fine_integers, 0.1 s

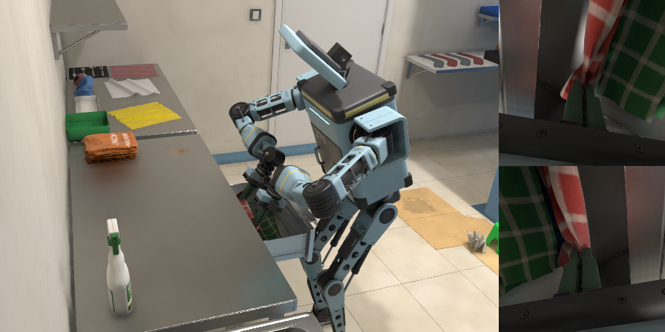R 417 -69 834, 58 0 -81, 81 1 58, 4. L 422 115 835, 48 0 -88, -88 0 -48, 3. Base. Camera 975 1583 1887, -29 -84 -46, -95 31 3
41675,-6948,83370,18544,18774,5915,363,42186,11472,83491,-19462,19397,-4965,345,0,0,0

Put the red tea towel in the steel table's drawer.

40862,-6947,82996,18732,18968,5666,54,41282,11460,83068,-19729,19647,-4606,138,-11,25,0
